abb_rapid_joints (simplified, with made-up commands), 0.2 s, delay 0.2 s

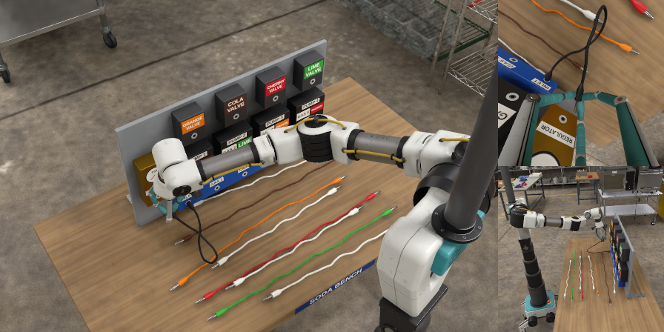R joints 73 -4 -88 58 61 -79 -17, 708 110 146, 23 -3 -97, 15 99 0, 9, tips 0 -17 199, 6 4 197, -8 4 197. Torso joints 469. Base. Camera -214 737 1492, 47 -50 -73, -73 -68 -1
MoveAbsJ [73.0,-3.5,-88.2,57.7,60.8,-78.9,-17.3], v10, fine, tool0;
g_MoveTo 8.7;
Set_thumb [0.0,-16.7,198.8];
Set_index [6.1,3.6,197.5];
Set_middle [-7.5,3.7,197.4];
Set_torso [469.0];
Set_base [0.0,0.0,0.0];

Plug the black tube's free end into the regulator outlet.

MoveAbsJ [72.8,-9.2,-90.6,49.6,55.5,-80.0,-0.2], v200, fine, tool0;
g_MoveTo 17.8;
Set_thumb [0.0,12.2,187.0];
Set_index [-2.9,-15.9,190.0];
Set_middle [5.3,-16.4,188.4];
